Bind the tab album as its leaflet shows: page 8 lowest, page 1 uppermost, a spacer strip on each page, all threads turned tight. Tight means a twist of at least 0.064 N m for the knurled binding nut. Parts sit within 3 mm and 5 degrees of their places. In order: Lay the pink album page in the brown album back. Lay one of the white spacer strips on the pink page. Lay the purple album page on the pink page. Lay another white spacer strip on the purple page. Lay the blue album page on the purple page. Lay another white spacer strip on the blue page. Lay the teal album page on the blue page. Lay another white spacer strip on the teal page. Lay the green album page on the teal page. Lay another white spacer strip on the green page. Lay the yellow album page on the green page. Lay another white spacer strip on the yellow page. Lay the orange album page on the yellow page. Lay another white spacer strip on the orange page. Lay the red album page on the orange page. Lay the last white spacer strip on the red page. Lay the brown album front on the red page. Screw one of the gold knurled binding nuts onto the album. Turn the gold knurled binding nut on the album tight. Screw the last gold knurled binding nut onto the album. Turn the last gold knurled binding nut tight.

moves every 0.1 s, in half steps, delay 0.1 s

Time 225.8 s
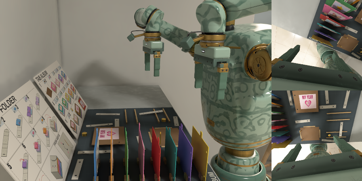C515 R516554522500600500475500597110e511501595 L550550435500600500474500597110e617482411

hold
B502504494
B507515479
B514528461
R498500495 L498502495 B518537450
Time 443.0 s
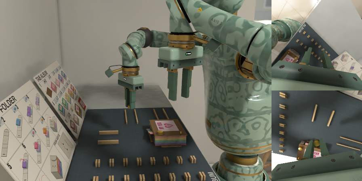C515 R494581504499600501444499583019e510519574 L527546419500600500419500442034e578518375

R502456500e516452497 L500454500e502462504
R500456500e516450497 L500454500e502458504
R500454500e516450497 L502454502e502458504
R500454500e514450497 L500454502e500458506
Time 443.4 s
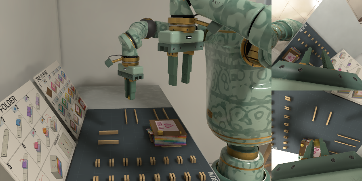C515 R495573504499600501444499583019e513508573 L527537419500600500419500442034e578509376

R500462500e512458497 L500462500e502464504
R500468500e510464497 L500468500e502470502
R500474500498500500500e510470499 L498474500e500474502
Re508480499 Le498484500
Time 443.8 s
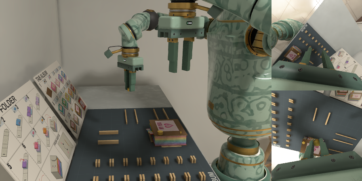C515 R494566504500600500444500583019e516500572 L526530419500600500419500442034e578503376

R500496502500500500500
hold
hold
hold
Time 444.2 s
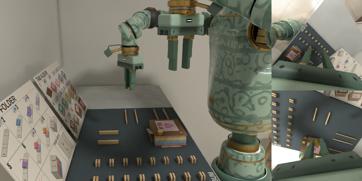C515 R494566504500600500444500583019e516499572 L526530419500600500419500442034e578502376

R504496500500498500500
R512504499500490500500
R522514496500478500500
R534522494500442500500
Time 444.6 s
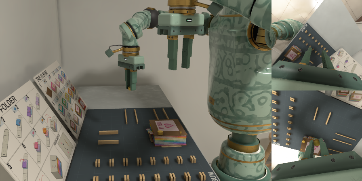C515 R497567503500600500438500578019e516501572 L526530419500600500419500442034e578502376

R543526493500408500500
R545528493500392500500
R545528493500390500500
R545528493500388500500
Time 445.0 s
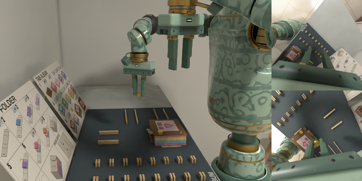C515 R505573502500600500401500517019e516510573 L526530419500600500419500442034e578502376

R545528493500388500500
R545530493500390500500
R547530493500388500500
R545528493500388500500e506556494
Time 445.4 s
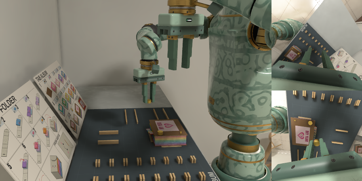C515 R515580500500600500420500440019e517520573 L526530419500600500419500442034e578502376

R545528493500388500500
R544530495500388500500
R544528495500388500500
R545530493500388500500 L502498500
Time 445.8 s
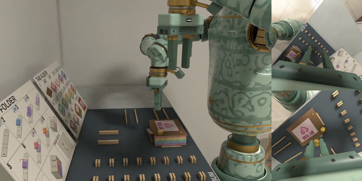C515 R525587498500600500500500400019e519531571 L526530419500600500419500442034e578502376

R545530491500388500500e519552487
R545530493500388500500e521554489
R545528493500388500500e521550489
R545528493500388500500
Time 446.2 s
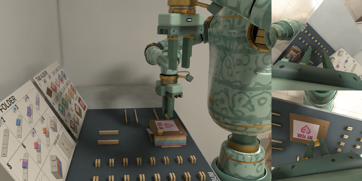C515 R533592497500600500566500425019e523542568 L526530419500600500419500442034e578502376

R543528493500388500500
R536530495498388500500
R530530496498392500500e528546496
R518522499500408500500e524536498
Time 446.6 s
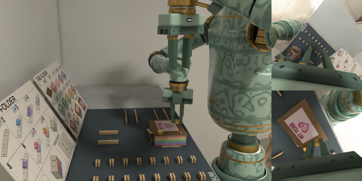C515 R542599496500600500600500504019e528551567 L526530419500600500419500442034e578502376

R508514499500428500500
R502508500500458500500
R500502500500484500500
hold
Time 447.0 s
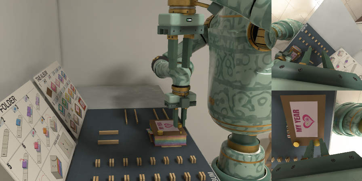C515 R542601495500600500595500530019e530554567 L526530419500600500419500442034e578502376

hold
hold
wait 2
R505504490
R507506480
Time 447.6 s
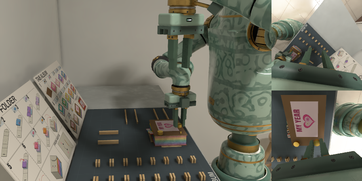C515 R542601495500600500595500530019e530554566 L526530419500600500419500442034e578502376

R510508479
R507506482
R503506492
R500504498
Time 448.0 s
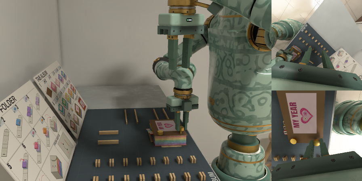C515 R543603491500600500595500530019e531555562 L526530419500600500419500442034e578502376

R500506500
R502506500
R502504500
R502504500
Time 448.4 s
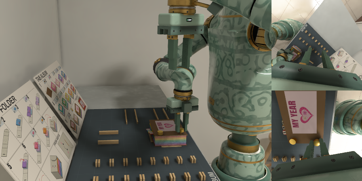C515 R543604491500600500595500530019e532556562 L526530419500600500419500442034e578502376

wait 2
R502500500
R502500498
hold
R500498498
R500498500
hold
R502500504
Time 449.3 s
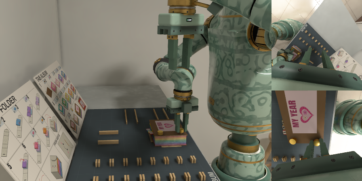C515 R543604491500600500595500530019e532556562 L526530419500600500419500442034e578502376

hold
hold
R502500500
R504500498
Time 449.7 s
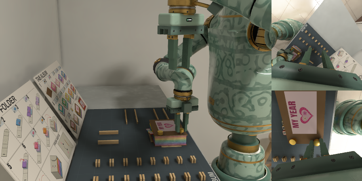C515 R543604491500600500595500530019e532556563 L526530419500600500419500442034e578502376

hold
R502500498
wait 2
R500502500
hold
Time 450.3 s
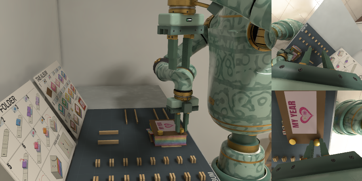C515 R543604491500600500595500530019e532556562 L526530419500600500419500442034e578502376

hold
hold
hold
R502502500500548500500
R502504500500596500500e498500502
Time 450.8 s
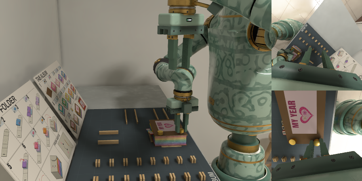C515 R543605491500600500598500518019e532555562 L526530419500600500419500442034e578502376

R502502500500618500500
R502500500500620500500
R502500500500620500500e496492500
R502500500500620500500
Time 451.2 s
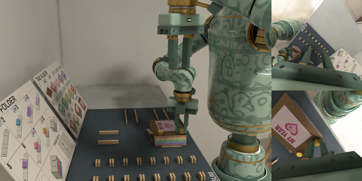C515 R544605491500600500584500446019e531554562 L526530419500600500419500442034e578502376

R502500500500622500500
R502500498500622500500e494492498
R502500498500620500500
R502500498500620500500e496494498
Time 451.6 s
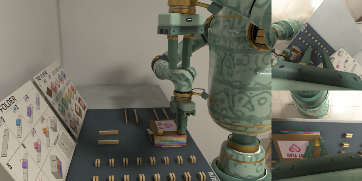C515 R544605491500600500511500401019e529552562 L526530419500600500419500442034e578502376

R500500498500622500500
R500500498500620500500
R500500498500622500500e494492498
R500500498500620500500
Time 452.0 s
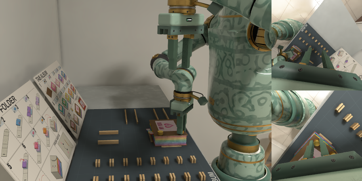C515 R544605491500600500430500428019e528550562 L526530419500600500419500442034e578502376

R500500498500620500500e496494498
R500500500500622500500
R500500500500622500500
R500500500500622500500e496492500
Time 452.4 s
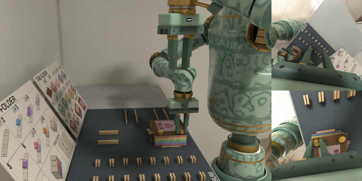C515 R544605491500600500400500508019e526548561 L526530419500600500419500442034e578502376

R500500500500620500500
R500500500500620500500
R500500500500620500500e496492500
R500500500500620500500
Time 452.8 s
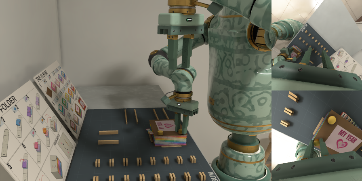C515 R543605491500600500443500582019e526546561 L526530419500600500419500442034e578502376

R500500500500620500500
R500500500500612500500e496494500
R500500500500572500500
R500500500500528500500
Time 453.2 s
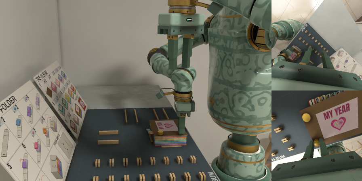C515 R543605491500600500521500598019e525544561 L526530419500600500419500442034e578502376

hold
hold
R500498500500450500510
R500498500500400500509
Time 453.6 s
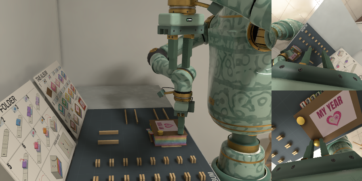C515 R543605491500600500523500597021e525544561 L526530419500600500419500442034e578502376

R502498500500380500500e506512502
R502500500500380500500
R502500500500378500500
R500500500500378500500
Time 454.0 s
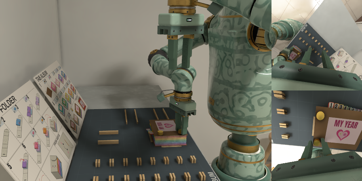C515 R543605491500600500440500580028e526546561 L526530419500600500419500442034e578502376

R500500500500378500500e508514503
R500500500500378500500
R500498500500378500500
R502498500500378500500e506512502
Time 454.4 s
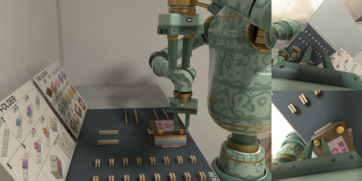C515 R543605491500600500400500493028e527548562 L526530419500600500419500442034e578502376

R502500500500378500500
R500500500500376500500
R500500500500376500500
R502500500500378500500e510514503
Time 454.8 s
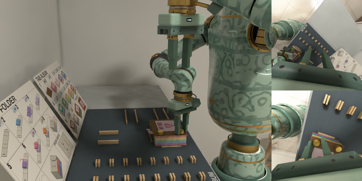C515 R543605491500600500435500424028e528550562 L526530419500600500419500442034e578502376

R502500500500380500500
R500498502500378500500
R500498500498378500500
R500500500498378500500e510514503
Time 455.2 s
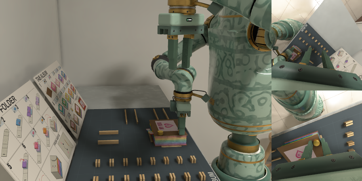C515 R543605491500600500528500404028e529552562 L526530419500600500419500442034e578502376

R500500500500378500500
R500500500500378500500
R502500500500378500500e508514501
R500500500500376500500
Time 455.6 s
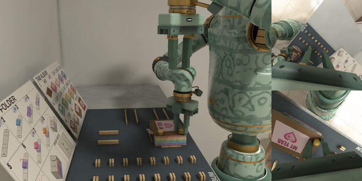C515 R543605491500600500592500462028e531555562 L526530419500600500419500442034e578502376

R500498500498378500500
R500498500498386500500
R502500502500428500500
R502500500500472500500
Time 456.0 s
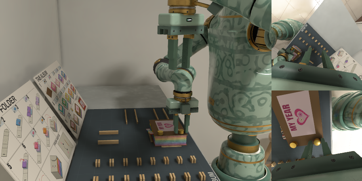C515 R543605491500600500595500532028e532556562 L526530419500600500419500442034e578502376

hold
hold
R500500502500550500487e502502500
R500500502500600500500
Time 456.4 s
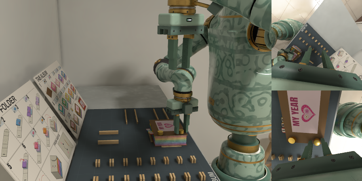C515 R543605491500600500594500534028e532557562 L526530419500600500419500442034e578502376

R500498500500622500500
R500498500502622500500e494490498
R500498500500622500500
R502498500500622500500
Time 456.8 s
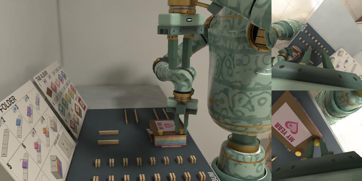C515 R543605491500600500586500450020e531555562 L526530419500600500419500442034e578502376

R502498500500622500500e492492497
R502498500502622500500
R502498500500622500500
R502498500500622500500e496492500
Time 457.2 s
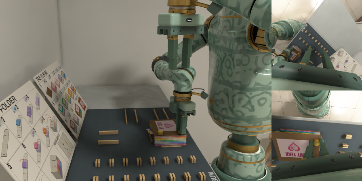C515 R543605491500600500516500401020e529552562 L526530419500600500419500442034e578502376

R502498500500622500500
R502498500500624500500
R502498498500622500500e494490498
R502498498500622500500
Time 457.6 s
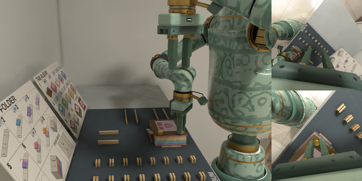C515 R543605491500600500425500434020e528550562 L526530419500600500419500442034e578502376

R500498498500622500500
R500498498500622500500e496494500
R500498498500622500500
R500498498498622500500
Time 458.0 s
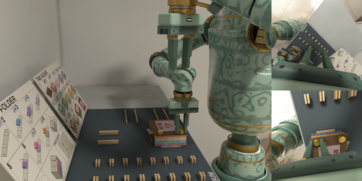C515 R544605491500600501400500506020e527548562 L526530419500600500419500442034e578502376

R500498498498622500500e496492500
R500498498500622500500
R500498498500622500500
R498498498500622500500e496492500
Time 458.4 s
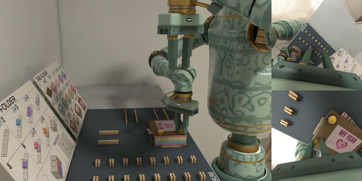C515 R544605491500600500442500581020e526546561 L526530419500600500419500442034e578502376

R498498498500622500500
R498498500500614502500
R498498500500574502500
hold
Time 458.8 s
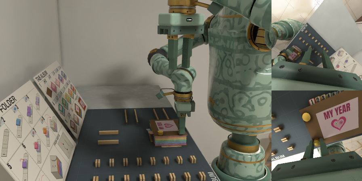C515 R544605491500600500521500598020e525544561 L526530419500600500419500442034e578502376

hold
R500498500500500500500
hold
R500500500500492500510
R500500500498450500509e504510504
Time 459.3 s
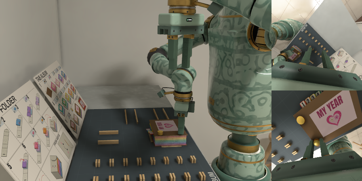C515 R544605491500600500525500597020e525544561 L526530419500600500419500442034e578502376

R500500500498406500500
R500500500500384500500e508514503
R500498500500380502500
R502498500500378500500
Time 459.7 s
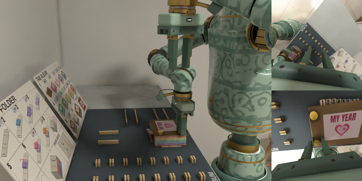C515 R543605491500600500460500591029e526546561 L526530419500600500419500442034e578502376

R502500500500378500500e506512500
R500500500500376500500
R500500500500378500500
R500500502500378500500e506510502
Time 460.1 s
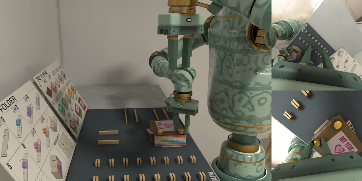C515 R543605491500600500403500525029e527548562 L526530419500600500419500442034e578502376

R502500500500378500500
R500500500500378500500
R500498500498378500500e506512500
R500498500498378500500
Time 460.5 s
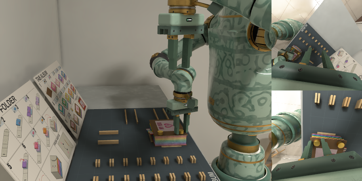C515 R543605491501600500419501441029e528550562 L526530419500600500419500442034e578502376

R502500502500378502500
R502498500500378502500e508510501
R502500500500378500500
R500500500500378500500
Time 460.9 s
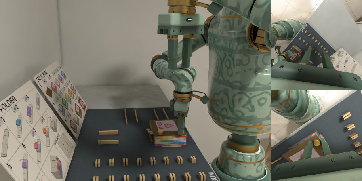C515 R543605491500600500506500400029e530553562 L526530419500600500419500442034e578502376

R500500500500376500500e508512503
R500498500500378500500
R500500500500378500500
R500500500498378500500
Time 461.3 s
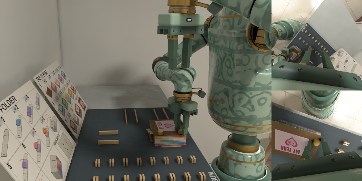C515 R543605491500600501575500434029e531554562 L526530419500600500419500442034e578502376

R500500500498378500500e510514503
R502498502500380500500
R502498500500386500500
R500500500500428500500
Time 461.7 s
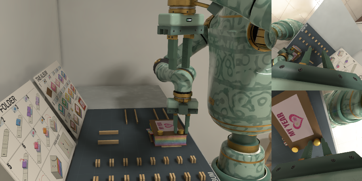C515 R543605491500600500599500516029e532556562 L526530419500600500419500442034e578502376

R500500500500472500500
hold
hold
R502500500500550500487e502502500
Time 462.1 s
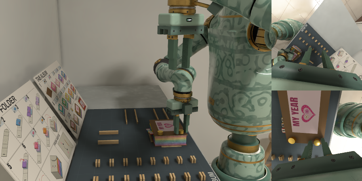C515 R543605491500600500593500537029e532556562 L526530419500600500419500442034e578502376

R502500500500600500500
R500500500500620500500
R500500500500622500500e494494500
R502500500500622500500
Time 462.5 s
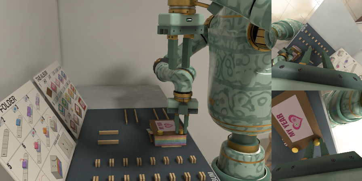C515 R543605491500600500591500460020e531555562 L526530419500600500419500442034e578502376

R502500500500622500500
R502500500500622500500e496492500
R502500500500622500500
R502500500500622500500
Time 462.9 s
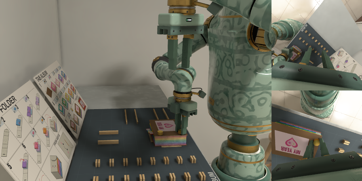C515 R543605491500600500526500404020e530553562 L526530419500600500419500442034e578502376

R502500500500622500500e494492498
R502500500500622500500
R502500500500622500500
R502500498500622498500e496494498
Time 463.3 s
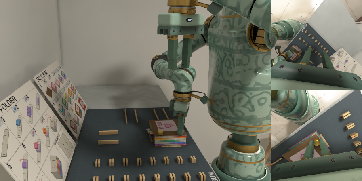C515 R543605491500600500451500413020e528551562 L526530419500600500419500442034e578502376

R502500498500622498500
R502500498500622500500
R502500498500622500500e496494500
R500500498500622500500
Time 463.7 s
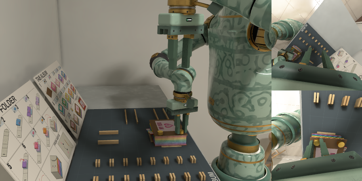C515 R543605491500600500400500495020e527549562 L526530419500600500419500442034e578502376

R500500498500622500500
R500500498500622500500e496494500
R500500498500622500500
R500500500498622500500
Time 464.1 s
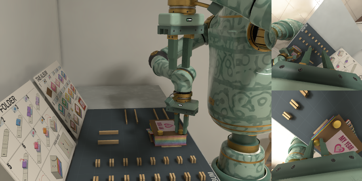C515 R543606491500600500425500567020e526547561 L526530419500600500419500442034e578502376

R500500500498622500500e498492502
R500500500500622500500
R500500500500614500500e498494498
R500500500500572500500
